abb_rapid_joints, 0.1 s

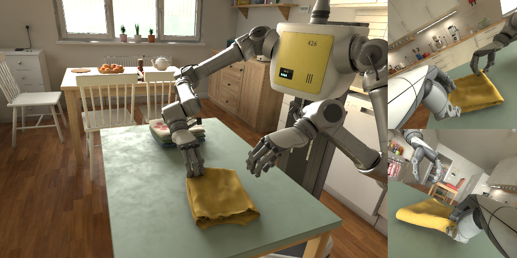R joints 50 37 -61 95 88 -26 -19, 641 40 42, 2 49 -87, 38 81 46, 5, tips 17 42 133, 25 63 135, 6 64 135, -11 60 132. L joints 9 32 -25 138 12 -77 43, 539 192 107, 25 -22 -94, -96 10 -27, 41, tips 14 -22 134, 25 -80 135, 7 -79 135, -11 -80 132. Torso joints 694. Camera 1066 560 489, -56 -72 -41, -80 59 5
T_ROB_R: MoveAbsJ [50.0,37.1,-61.4,95.5,87.6,-25.9,-18.8], vmax, fine, tool0;
T_ROB_R: g_MoveTo 5.1;
T_ROB_R: Set_thumb [17.3,42.2,132.8];
T_ROB_R: Set_index [25.0,62.8,134.5];
T_ROB_R: Set_middle [6.2,64.3,134.8];
T_ROB_R: Set_ring [-11.3,60.3,131.8];
T_ROB_L: MoveAbsJ [8.5,32.5,-24.8,137.8,12.2,-76.9,42.7], vmax, fine, tool0;
T_ROB_L: g_MoveTo 41.4;
T_ROB_L: Set_thumb [13.8,-21.9,134.3];
T_ROB_L: Set_index [24.8,-79.7,135.4];
T_ROB_L: Set_middle [6.6,-79.4,135.4];
T_ROB_L: Set_ring [-11.4,-80.0,131.7];
Set_torso [694.1];

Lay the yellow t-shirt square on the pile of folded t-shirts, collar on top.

T_ROB_R: MoveAbsJ [48.0,38.2,-62.6,99.4,75.2,-23.9,-6.1], vmax, fine, tool0;
T_ROB_R: g_MoveTo 0.0;
T_ROB_R: Set_thumb [17.3,48.2,130.7];
T_ROB_R: Set_index [23.8,59.1,133.6];
T_ROB_R: Set_middle [6.1,61.9,133.7];
T_ROB_R: Set_ring [-11.3,59.7,131.6];
T_ROB_L: MoveAbsJ [7.4,30.6,-26.0,138.4,7.9,-77.3,44.0], vmax, fine, tool0;
T_ROB_L: g_MoveTo 40.3;
T_ROB_L: Set_thumb [13.7,-22.0,134.2];
T_ROB_L: Set_index [24.8,-78.7,135.4];
T_ROB_L: Set_middle [6.6,-79.4,135.5];
T_ROB_L: Set_ring [-11.4,-79.9,131.7];
